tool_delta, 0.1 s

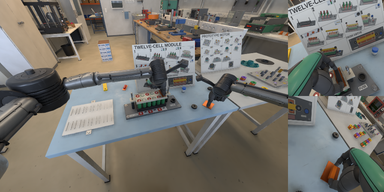R 377 432 420, 0 100 1, 71 -1 71, 21, tips 15 22 124, 15 71 125, 6 45 63, -10 42 56, -22 42 51. L 94 349 430, 31 95 8, 25 0 -97, 21, tips 16 -22 124, 15 -72 125, 7 -45 63, -10 -43 56, -22 -42 51. Base. Head 6 35. Camera 452, -1 67 75, 100 1 0

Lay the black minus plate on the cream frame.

R500500500500500500485t501514497i502487497m500500500r500500500l501500500 L501500497499504500485t500486497i502514497m500500500r500501500l501501501 B500500500 E500499
